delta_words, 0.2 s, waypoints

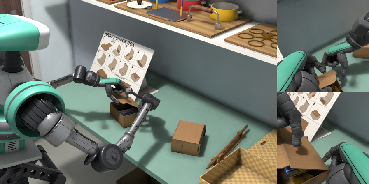R 7 919 1451, -33 90 30, 34 -18 92, 36, tips 15 12 124, 15 82 126, 6 43 74, -10 41 66, -21 39 60. L -77 842 1436, 47 86 -17, -82 36 -45, 22, tips 15 -21 124, 15 -73 125, 7 -43 74, -10 -40 66, -21 -39 59. Base. Camera 984, 0 49 87, 100 0 0

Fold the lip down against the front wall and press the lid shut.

R right 0 tipnear 1 ccw 1 close 1t500500500m500500500r500500500l500500499 L down 17 ccw 1 open 1t500500500i500500500m500500500r500500500l500500500 B501500500
